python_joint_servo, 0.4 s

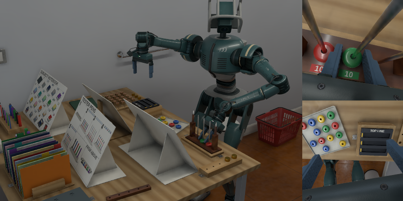R joints 106 32 -87 70 -80 106 -139, 544 -201 306, -1 0 -100, 0 -100 0, 110. L joints 80 56 -108 104 31 -36 -111, 560 232 38, 68 -19 -71, -26 -97 1, 35. Torso joints 398. Base. Camera 2068 1184 994, -70 -61 -38, -65 76 -1
right.servo_j([1.852, 0.551, -1.511, 1.229, -1.403, 1.846, -2.433])
right.gripper.move(0.110)
left.servo_j([1.393, 0.971, -1.893, 1.819, 0.533, -0.635, -1.940])
left.gripper.move(0.035)
torso.move(0.398)
base.move(0.000, 0.000, 0.000)

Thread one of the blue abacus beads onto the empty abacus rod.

left.servo_j([1.410, 1.050, -1.892, 1.945, 0.518, -0.681, -1.939])
